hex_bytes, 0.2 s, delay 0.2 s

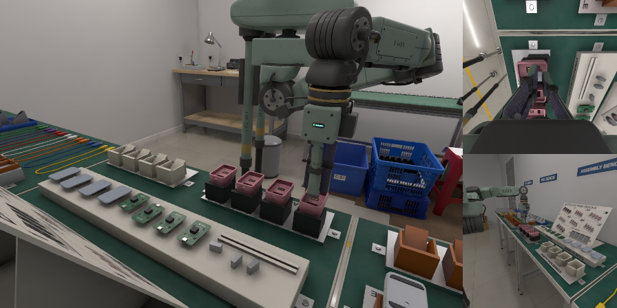R 154 230 403, 0 100 -1, -53 -1 -85, 7. Base. Camera 309, 0 39 92, 100 -1 0

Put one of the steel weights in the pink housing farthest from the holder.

8037FC7FC800800800F5F800800800
